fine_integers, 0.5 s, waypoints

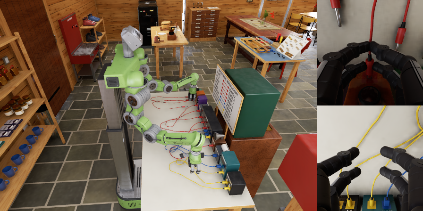R 399 -412 899, 1 0 -100, 0 100 0, 31, tips 18 -23 147, 18 23 146, -18 23 147, -18 -24 147. L 549 437 848, -5 0 -100, 1 100 0, 0, tips 19 4 145, 18 -5 146, -18 -11 145, -18 11 146. Base. Camera 169 -1159 1918, 3 82 -57, 100 -5 -3
39864,-41250,89895,-26,31362,-67,3063,1836,-2335,14653,1842,2329,14645,-1842,2337,14658,-1842,-2357,14658,54891,43724,84780,-110,-30965,-21,0,1856,367,14549,1842,-542,14564,-1842,-1135,14538,-1842,1074,14557,0,0,0

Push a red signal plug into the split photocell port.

40016,-41273,89866,-99,31398,-19,3040,1836,-2353,14657,1842,2385,14642,-1842,2347,14651,-1842,-2324,14649,56750,43659,85074,35,-31015,99,40,1842,-2811,12224,1842,3810,10811,-1842,3439,11064,-1842,-3591,10979,83,-6,0
